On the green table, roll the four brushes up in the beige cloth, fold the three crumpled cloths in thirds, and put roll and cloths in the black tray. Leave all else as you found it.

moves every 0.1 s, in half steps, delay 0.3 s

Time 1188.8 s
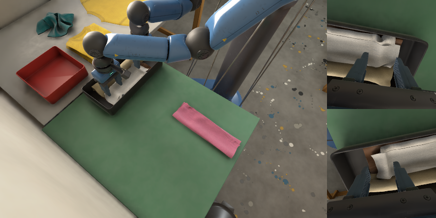C563 R475661396497600496441495419051e527625456 L449661360500600500441500419056e528606367

R510514485501500498495 L514508493
R509514487501500498500 L513510494
R506518492501500498496 L513510494
R503520495501500498495 L512512496500500500495
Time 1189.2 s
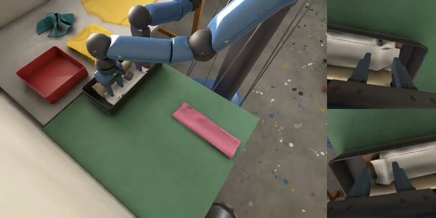C563 R477663393498600497441496419046e527624455 L451662359500600500441499420046e531608367

R503522495504500498500 L511514495
R503522495 L508514496
R502520497 L507512497
R501514498501500498500 L506508499
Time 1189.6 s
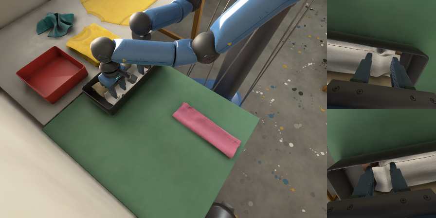C563 R478667390499600498441498419036e527624454 L454664358500600500441499419041e534610367

R500508500501500498497 L503504499
hold
hold
hold
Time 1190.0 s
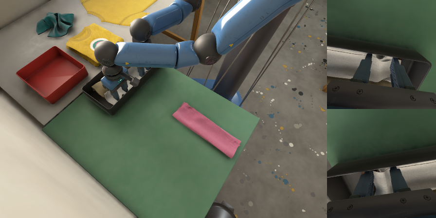C563 R478671390500600500441500419036e526624453 L455667357500600500441499419041e535611367

R500498500500500500496
hold
R499500497499500502495
hold
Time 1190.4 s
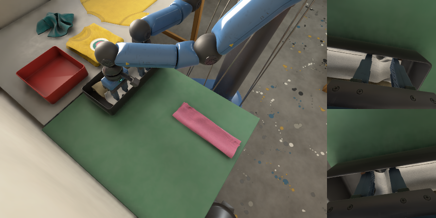C563 R478672390501600500441500419029e526624453 L455667357500600500441499420041e535611367

R500500500500500500495
R500498500
R501498498500502500495
R501500498
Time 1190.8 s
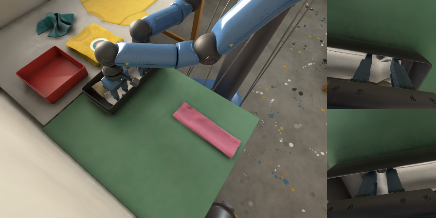C563 R478672389500600499441499419019e526624453 L455667357500600500441499420041e535611367

R500500500500500500496
hold
R500500500500500500497
hold
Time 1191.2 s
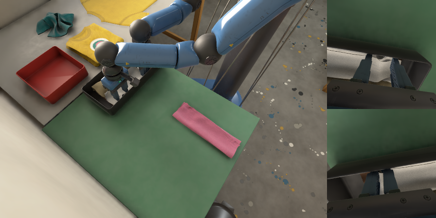C563 R478672389500600499441500420012e526624453 L455667357500600500441499420041e535611367

R500500500500500500497
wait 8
R498488499
R498478499
R497470501502500501500
R497468501
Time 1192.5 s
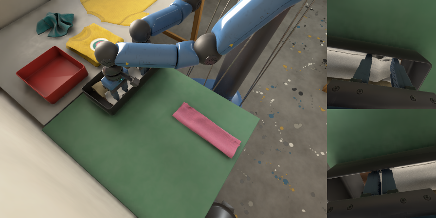C563 R478672389500600499441500420010e526624453 L455667357500600500441499420041e535611367

R499472502
R499478502
R499488502
hold
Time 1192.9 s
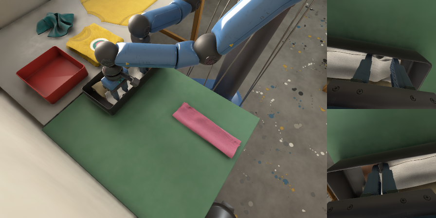C563 R477666389500600500441500420010e525624451 L455667357500600500441499420041e535611367

hold
hold
R502504501 L503500499
R502510501 L502502501
R502514501500498500500 L500502500501500498500
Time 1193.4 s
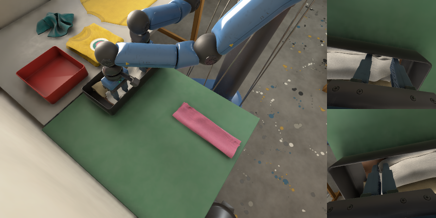C563 R477663389500600500441500420010e525623451 L455667357500600500441499420041e535611367

R502516501 L500502500
R502516501 L500504500
R502516501 L502506501
R499514497 L500504500
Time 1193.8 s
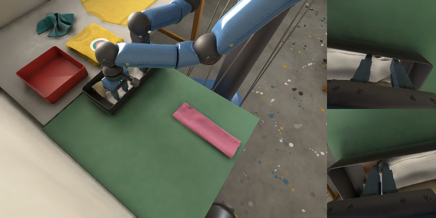C563 R477665389500600500441500419010e525624451 L456667357500600500441500420041e535611367

R497512493 L500504500
R493510488 L500504500
R492508487 L500506500
R492508487 L500506500
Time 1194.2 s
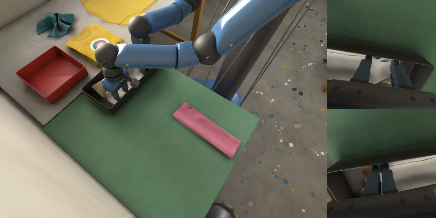C563 R478668389500600500441500419010e525624452 L456669357500600500441500420041e535611367

R492506487 L500506500
R493504488 L500504500500498500497
R495504489 L500504500
hold
